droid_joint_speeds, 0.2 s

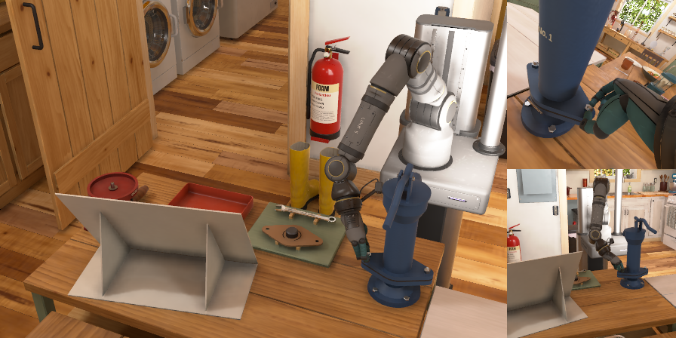R joints 16 33 -7 110 -99 -41 86, 512 -41 74, -2 37 -93, 98 21 6, 4, tips 14 26 90, 16 48 91, 6 37 56. Torso joints 564. Base. Camera 1649 198 1035, -77 -36 -53, -41 91 -2

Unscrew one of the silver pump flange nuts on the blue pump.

[0.15, 0.81, 0.05, -1.35, -0.94, -1.45, -0.23, 1.00, 0.001, 0.006, -0.001, 0.001, -0.006, -0.005, 0.000, 0.000, -0.005, 0.000, 0.000, 0.000, 0.00]
